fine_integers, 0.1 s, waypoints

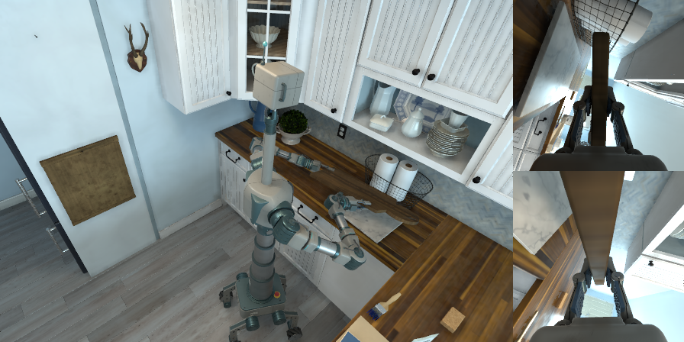R 561 -44 248, 97 -6 -24, 24 21 95, 20. L 544 356 161, 80 -60 -7, 25 22 94, 20. Base. Camera -337 -1058 1469, 19 74 -64, 97 -23 3
56138,-4418,24755,12287,14590,8967,1969,54434,35640,16146,13407,9763,4512,1974,0,0,0

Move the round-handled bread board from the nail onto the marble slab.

56437,-3846,23581,12725,14599,8801,27,56394,36413,15802,13737,9838,4249,13,9,-4,0
